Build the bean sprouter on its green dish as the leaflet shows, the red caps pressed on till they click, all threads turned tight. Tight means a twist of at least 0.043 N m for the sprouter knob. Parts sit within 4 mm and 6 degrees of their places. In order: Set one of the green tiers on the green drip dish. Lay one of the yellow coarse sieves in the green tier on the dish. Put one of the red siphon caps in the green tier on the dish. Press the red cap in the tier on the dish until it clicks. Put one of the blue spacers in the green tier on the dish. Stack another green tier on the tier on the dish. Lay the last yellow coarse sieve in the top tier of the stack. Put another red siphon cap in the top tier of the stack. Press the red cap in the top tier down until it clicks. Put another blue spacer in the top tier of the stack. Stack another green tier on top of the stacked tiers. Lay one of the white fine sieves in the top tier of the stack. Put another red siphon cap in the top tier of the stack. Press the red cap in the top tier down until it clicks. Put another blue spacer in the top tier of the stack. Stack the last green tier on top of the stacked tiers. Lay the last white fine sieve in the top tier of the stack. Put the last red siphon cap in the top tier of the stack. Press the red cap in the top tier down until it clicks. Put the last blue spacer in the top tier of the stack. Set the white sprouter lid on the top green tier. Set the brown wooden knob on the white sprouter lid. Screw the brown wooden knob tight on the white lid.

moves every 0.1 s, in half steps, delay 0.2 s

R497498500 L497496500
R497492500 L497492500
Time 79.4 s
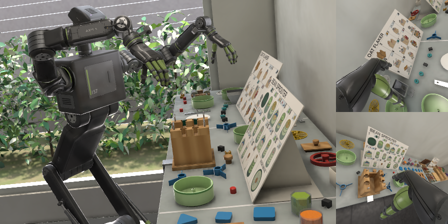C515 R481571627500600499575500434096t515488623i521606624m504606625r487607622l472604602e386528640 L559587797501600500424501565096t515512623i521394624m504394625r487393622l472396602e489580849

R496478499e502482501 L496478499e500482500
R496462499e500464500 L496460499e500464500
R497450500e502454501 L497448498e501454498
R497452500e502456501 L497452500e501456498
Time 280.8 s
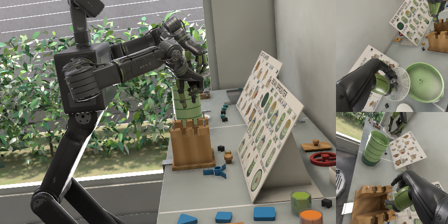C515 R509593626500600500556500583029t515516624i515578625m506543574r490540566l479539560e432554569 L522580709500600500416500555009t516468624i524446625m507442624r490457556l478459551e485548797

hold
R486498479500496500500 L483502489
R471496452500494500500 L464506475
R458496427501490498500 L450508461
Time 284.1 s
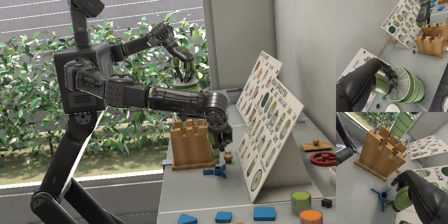C515 R525631586500600500512500599029t515516624i515578625m506543574r490540566l479539560e456566580 L509584698500600500416500555009t515468624i524447625m507441624r490457556l478459551e489548788

R497542500 L496532502
R498532503498500499500 L498528503
R498520503 L496526502
L496524502
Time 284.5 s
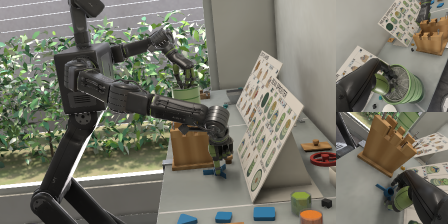C515 R524640585500600500511500599029t515516624i515578625m506543574r490540566l479539560e458571582 L508591698500600500416500555009t515468624i524447625m507441624r490457556l478459551e490552788

R496500502 L498520503
L499512502t501490498i499503499m499507497e500504503
L499502502e500496500
R499500502 Lt502489497i499503499
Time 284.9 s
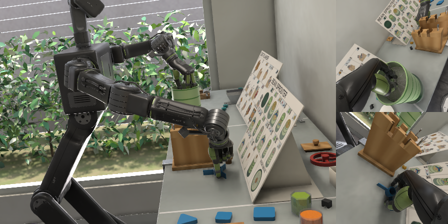C515 R524642585500600500511500599029t515516624i515578625m506543574r490540566l479539560e458572583 L508597698500600500416500555009t515468624i524447625m507441624r490457556l478459551e490555789

Lt502487496i499504498m500508496
Lt502486496i498505498m500509496
Lt501489497i499504499m500507497
Lt500497499i500501500m499502499
Lt500501500i500499500m499499500
Lt500503500i500496500m500497500
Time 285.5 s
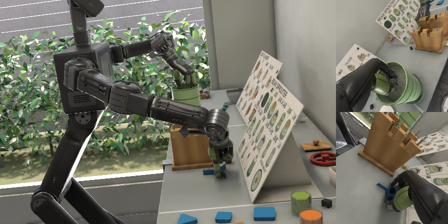C515 R524642585500600499511501599029t515517624i515578625m506543574r490540566l479539560e459572583 L508597698500600500416500555009t515468624i524447625m506441624r490457556l478459551e490554789

Rt500499500 Lt500505500i500494500m500495500
Lt500511500i501485500m500488500r500502504l500500503
Lt500511500i501483500m500492501r500501503l500501503
Lt501510500i500483499r500502507l501502506
Li499488499r500501504l500501504
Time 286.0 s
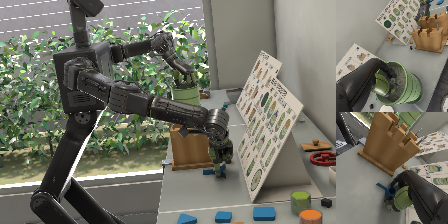C515 R524642585500600499511501599029t515517624i515578625m506543574r490540566l479539560e459572583 L508597698500600500416500555021t515473624i524440625m506435625r490457557l478459551e490554789

Lt500501500i499497500r500500504l500500503
Lt500495500r500501504l501500503
Li500503501
Li500503501
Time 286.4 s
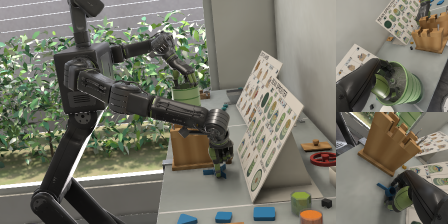C515 R525642585500600499511501599029t515516624i515578625m506543574r490540566l479539560e459572583 L508597698500600500416501555040t515482624i524423624m506430625r490459563l478460557e490554789

Rt500499501 Li500504500
Lt499500500i500502500
Lt500495499i500502499m500503499r500500499
Lt500489498i500504499m500505498r500500497l500500497
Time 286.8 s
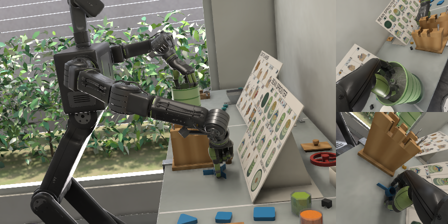C515 R525642585500600499511501599029t515516624i515578625m506543574r490540566l479539560e459572583 L508597698501600500416501555034t515477624i524427625m506430625r490460566l479461559e490554789

Lt501486497i499505499m500506498
L499496502r500500497
Rt499499500 L499474502t500496499i500503500m500503500r500500497l501500498
L499450507t500502501i500500501m500501501r500500497l501499498
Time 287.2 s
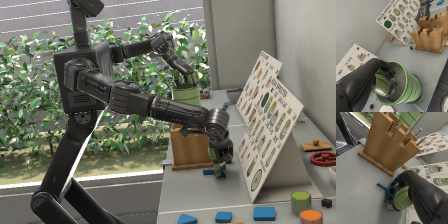C515 R525642585500600499511501599029t515516625i515578625m506543574r490540566l479539560e459572583 L508597698500600500416500555018t516467622i523432624m506436623r490460563l479460557e490554789

Rt499499499 L499436530500492500500t499505502i501498501m500500501r500500497l500500498
L499436557500484500500t499503501i500499500m500501500r500499498l500499498
L499462583500478500500t500505501m500495501r500498499l500500499
L498494600500474500500t500507501i500498501m500494501r500500504l500501503e451498576
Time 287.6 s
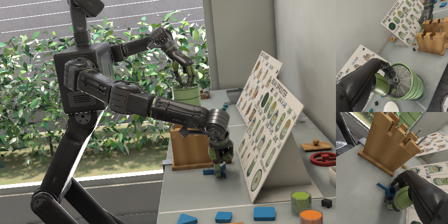C515 R525642585500600499511501599028t515517624i515578625m506543574r490540566l479539560e458572583 L508587702500600500414500551019t515468623i523432625m506436624r490460560l479460554e489550790

L498512607500472500500t500507501l500501503
L496516609500470500500r500501504
L498516607502470501500l500500502
L499514606502472501500r500500502
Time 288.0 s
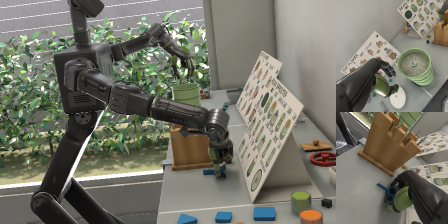C515 R524643585500600499511501599029t515516624i515577625m506543574r490540566l479539560e458572583 L508586724501600499406501533030t515475624i523430626m506431625r490460563l478461557e478549806

L499514606500472500500l500500502
Rt500499501 L498514607500470500500
L498516607502470501500
L499518606502472501500l501500501
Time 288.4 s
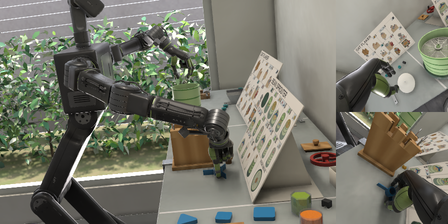C515 R524643585500600500511500599029t515516624i515577625m506543574r490540566l479539560e459572583 L508589747500600499401500511031t515476624i523430626m506431625r490460565l478461559e462554821

L499520606501472498500
L497522604501470498500
Rt499500500 L499524603502470501500
Rt500501500 L500526601502470501500
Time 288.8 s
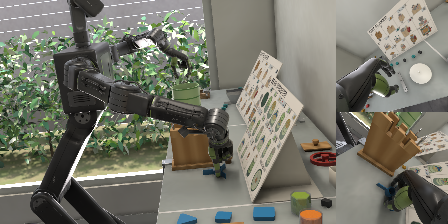C515 R524642586500600499511501599030t515516625i515577625m506543574r490540566l479539560e459572583 L508594771501600499401500489031t515476624i523430626m506431625r490460566l479461560e442557831

L500530601500470500500
L498532600501472498500
L498534600501472498500
L498536600500470500500e462502503
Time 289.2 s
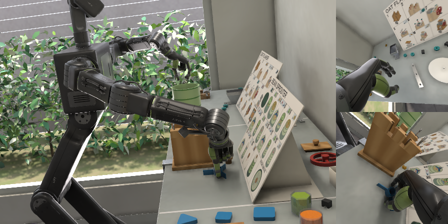C515 R524642586500600499511501599029t515516625i515577625m506543574r490540566l479539560e459572583 L508599791500600499405500469031t515476624i523430626m506431625r490460566l479461560e426558834

Re502498501 L498538600500470500500e469506501
L499536598501470498500
L499536598503470500500
L497538599503470500500
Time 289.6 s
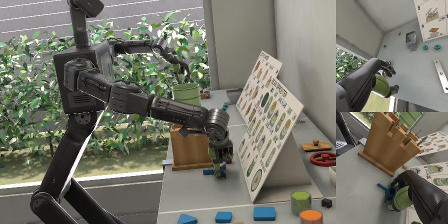C515 R524642586500600499511501599029t514516625i515577625m506543574r490540566l479539560e459572583 L508609816500600499415500447031t515476624i523430626m506431625r490460566l479461560e417559835

L497536599501472498500
Rt501501499 L497536599500472500500
L497536594500472500500
L500532588501474498500
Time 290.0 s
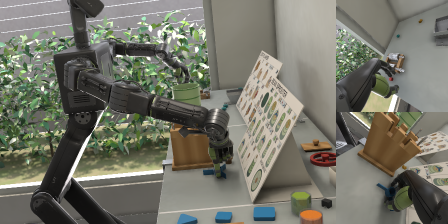C515 R524642586500600499511501599029t515516625i515577625m506543574r490540566l479539560e459572583 L508618838500600500429500429031t515476624i523430626m506431625r490460566l479461560e414558835

L499524570503478500500
L497516546503484500500
L498506522
L498500506
